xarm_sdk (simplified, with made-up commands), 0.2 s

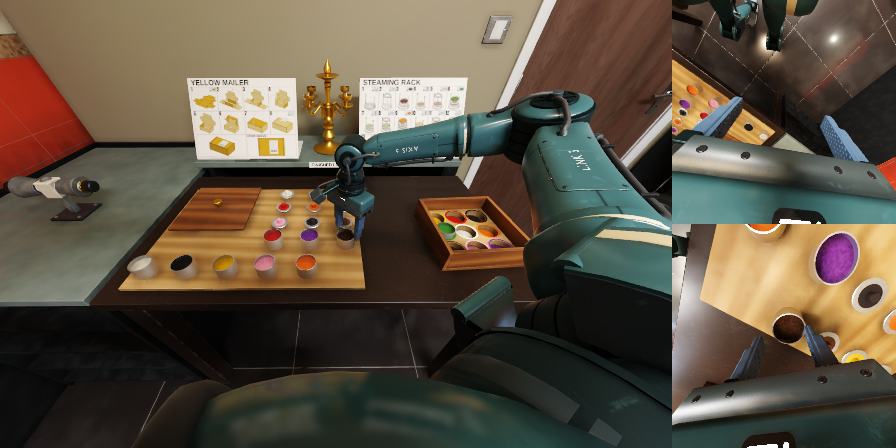R 465 -289 78, 0 0 -100, 97 25 0, 56. L 263 235 419, 0 0 -100, 0 100 0, 110. Base. Head -30 42. Camera 102 -42 485, 64 -37 -67, -50 -87 0
right.set_servo_cartesian([465.5, -288.9, 78.1, 179.9, -0.1, 104.6])
right.set_gripper_position(436)
left.set_servo_cartesian([263.2, 235.0, 419.1, 180.0, 0.1, -179.9])
left.set_gripper_position(850)
base.move(0.0, 0.0, 0.0)
head.move(-30.0, 42.0)

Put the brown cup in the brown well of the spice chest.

right.set_servo_cartesian([465.2, -290.0, 76.8, 179.9, 0.0, 104.1])
left.set_servo_cartesian([263.1, 235.1, 419.1, 180.0, 0.1, -179.9])
base.move(-0.1, 0.0, 0.0)
head.move(-29.8, 41.9)
